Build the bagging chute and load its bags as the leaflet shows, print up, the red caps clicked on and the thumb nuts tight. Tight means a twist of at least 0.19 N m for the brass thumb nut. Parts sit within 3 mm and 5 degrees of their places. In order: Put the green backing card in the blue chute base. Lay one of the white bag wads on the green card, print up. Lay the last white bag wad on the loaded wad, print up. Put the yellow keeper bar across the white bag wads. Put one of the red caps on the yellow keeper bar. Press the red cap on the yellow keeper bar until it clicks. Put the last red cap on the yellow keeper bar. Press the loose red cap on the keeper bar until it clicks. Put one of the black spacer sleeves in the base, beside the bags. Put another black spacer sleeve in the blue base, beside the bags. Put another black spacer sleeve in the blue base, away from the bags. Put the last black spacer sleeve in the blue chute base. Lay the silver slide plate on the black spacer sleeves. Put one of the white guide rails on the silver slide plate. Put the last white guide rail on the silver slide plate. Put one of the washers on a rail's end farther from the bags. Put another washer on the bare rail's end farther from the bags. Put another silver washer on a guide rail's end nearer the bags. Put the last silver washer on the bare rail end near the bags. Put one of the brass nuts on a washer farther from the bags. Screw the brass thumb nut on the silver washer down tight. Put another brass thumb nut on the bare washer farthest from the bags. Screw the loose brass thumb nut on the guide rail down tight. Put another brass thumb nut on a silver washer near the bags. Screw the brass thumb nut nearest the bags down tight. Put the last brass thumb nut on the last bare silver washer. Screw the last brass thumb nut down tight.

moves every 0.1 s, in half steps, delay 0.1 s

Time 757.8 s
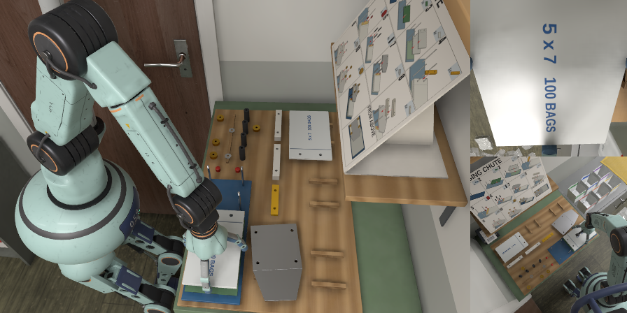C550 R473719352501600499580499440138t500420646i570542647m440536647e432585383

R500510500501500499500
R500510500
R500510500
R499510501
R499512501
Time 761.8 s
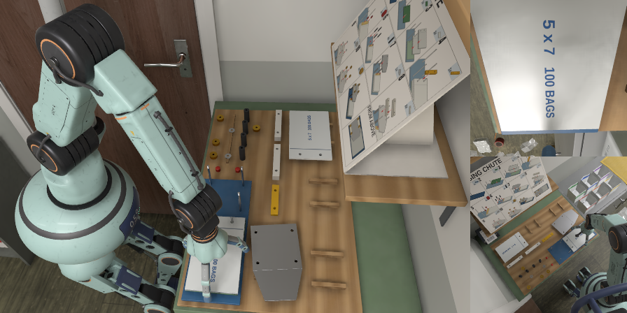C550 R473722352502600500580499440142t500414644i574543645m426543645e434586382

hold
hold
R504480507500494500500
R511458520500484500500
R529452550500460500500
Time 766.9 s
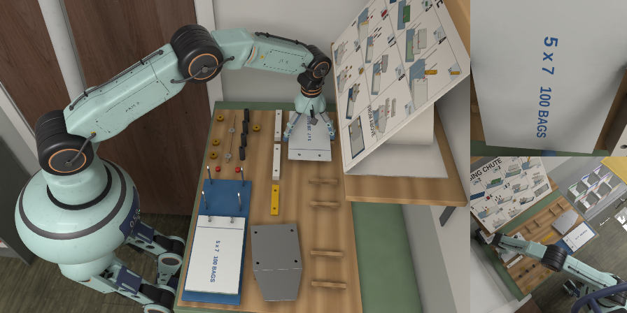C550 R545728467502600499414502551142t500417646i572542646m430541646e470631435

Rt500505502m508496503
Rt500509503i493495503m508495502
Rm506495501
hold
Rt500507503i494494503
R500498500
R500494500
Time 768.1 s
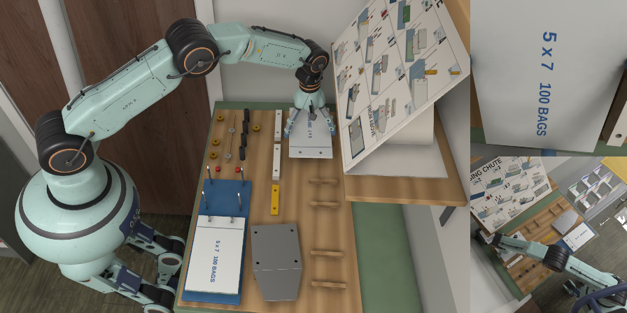C550 R545723467506600499414505551142t500418647i570540647m433538647e468626435

hold
Rt501508502i495493502m505496502
R499488499499500499500
R497466497499502496500
R493444487500510497500
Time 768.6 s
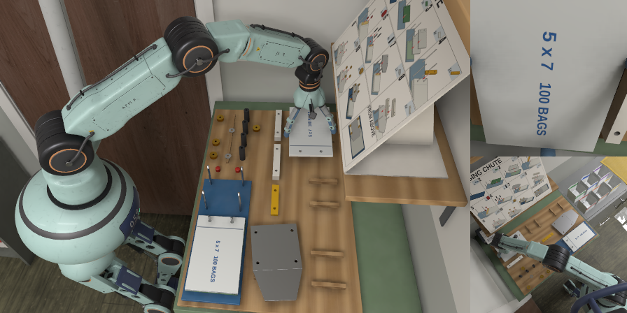C550 R545720467507600499415507552142t500418646i570540647m434537647e467623434

R480426469501524501500
R468426447503542503500
R457444428503558503500
R447464415503566503500
R447482412504568504500
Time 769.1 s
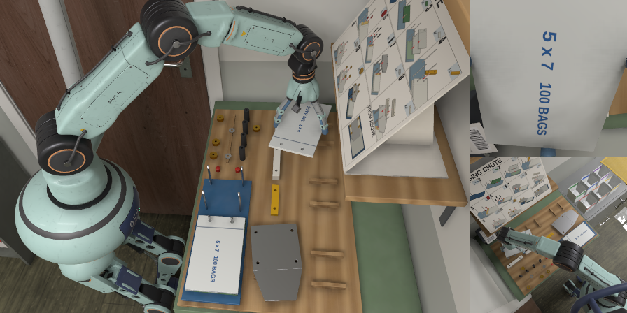C550 R535704451506600499443504582142t500418646i570540647m434537647e457605424

R446490410504572504500
R446492410503570503500
R446490410501570504500
R447490412501570504500t501508503i494493503m504496501
R447490412501568504500t501508503
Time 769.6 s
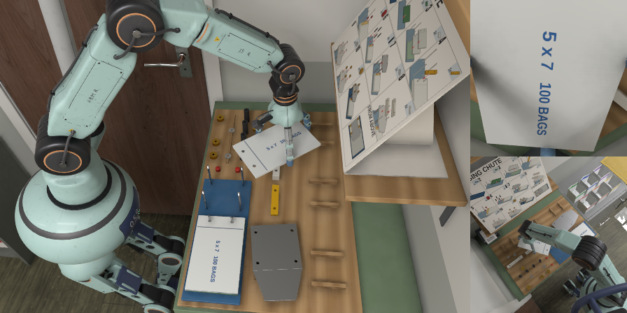C550 R520701427504600500508500600142t500418646i570540647m434537647e446592412

R447490412501568504500t501508503
R447490412500570503500t501508503
R447492412500570503500t501508503
R444492412501570504500t501508503
R446490410501570504500t501508502
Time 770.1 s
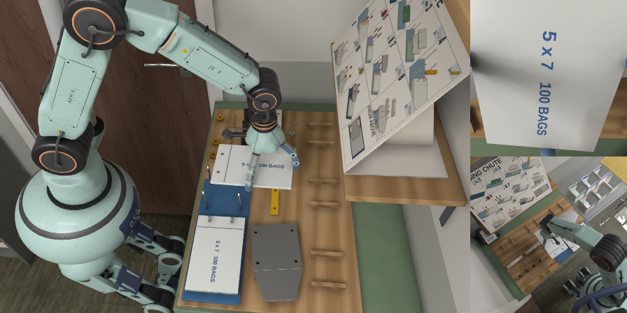C550 R505699403502600500568499574142t500418647i571540647m434537647e434584403

R447490412500568503500t501508502
R447490412499570504500t501508502
R447490412499568504500t501507503
R446492410499570504500t501507503
R447492412499570504500t501508503
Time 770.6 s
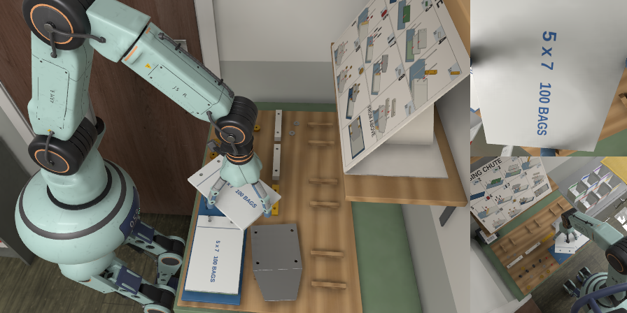C550 R490697378500600500599500516142t500418647i571539647m434537647e425579397

R447494412499570504500t501508502
R448506413499568504500t501508502
R450530418499564504500t501508502
R460556430497552503500t501508503i493494503
R475580455499534501500t501508503
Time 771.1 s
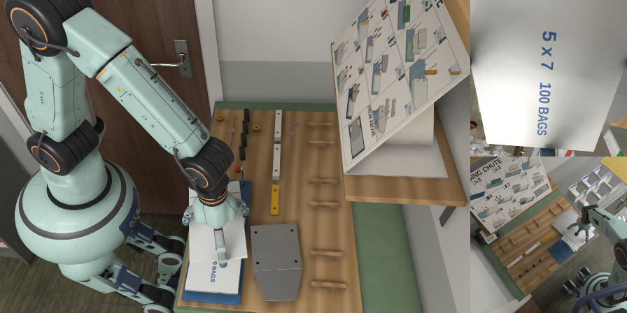C550 R476702356498600501590503456142t500418646i570540647m434537647e424580390

R486584477499518501500t501508503
R494566491499508501500t501507503
R499542499t501507502
R501518501t501507502
Rt501508502
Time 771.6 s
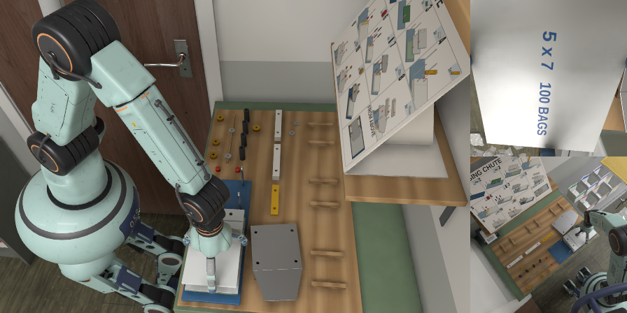C550 R474718353497600501586503448142t500418646i570540647m434537647e433586384

Rt501507502
R500498500t501507503
R500500500t501507503
R500506500t501508503
R500510500t501508502
R500510500t501508502
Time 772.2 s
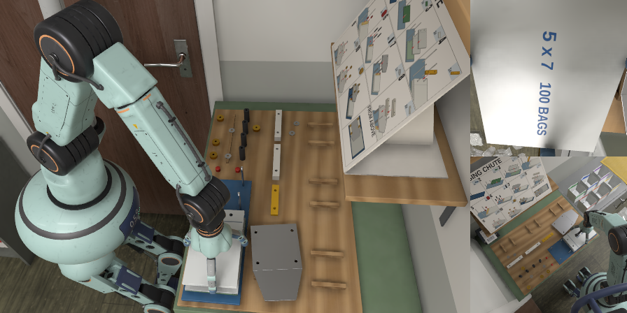C550 R474719353497600501586503448142t500418647i570540647m434537647e434586383

R499510499t501507502
R499510499t501507503
R500510500t501507503
R500510500t501508503
R500512500t501508502
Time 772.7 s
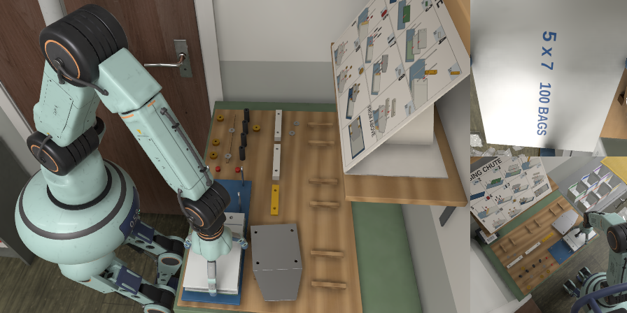C550 R474722353497600501586503449142t500418647i570540647m434537647e436588382

R500512500t501507502
R500510500t501507502i494493503
R500510500t501507502
R500510500t501507502
Rt501507503
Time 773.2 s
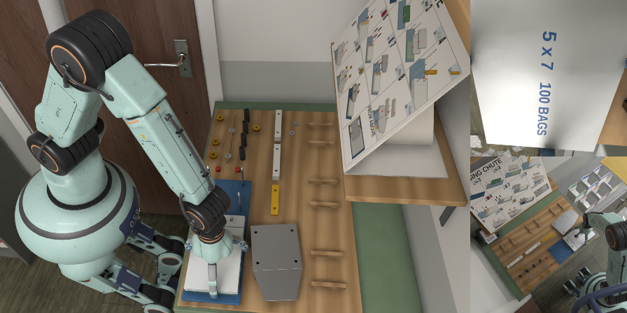C550 R474725353497600501586503449142t500418646i570540647m434537647e438589381

Rt501507503
Rt501507503
Rt501508502
Rt501508502
Rt501507502
Rt501505502i495495502m503497501
Rt500502501i498498501m501499501
Rt500499500i501501500m499501500
Rt500497499i503502499m497502500
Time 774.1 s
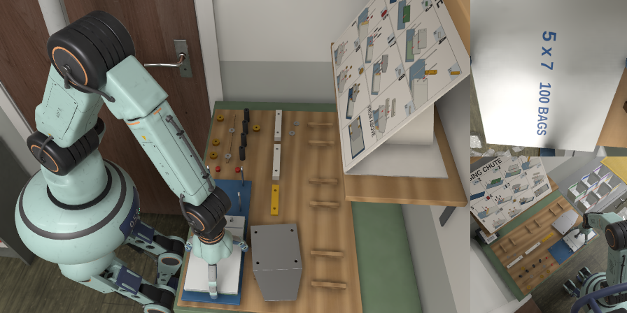C550 R474725353497600501586503449142t500417646i571540647m433537647e438589381

Rt500495498i504502498m496503500
Rt500496497i504502497m493505498
Rt500499499i502501499
hold
Rm499501499
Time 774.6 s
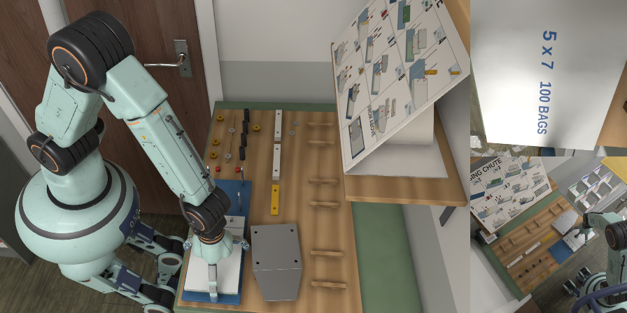C550 R474725353497600501586503449142t500413644i575543645m426543645e438589381

Ri499500500
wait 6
R500498500
R500492500
R500484500
R500480500
R500480500
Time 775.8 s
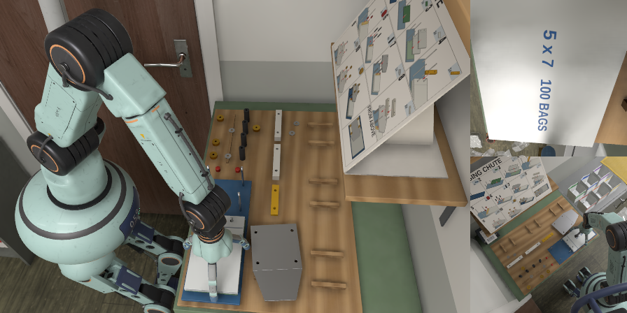C550 R474723353497600501586503449142t500413644i574543645m425543644e436588382

R500484500
R500490500
R500496500
hold
hold
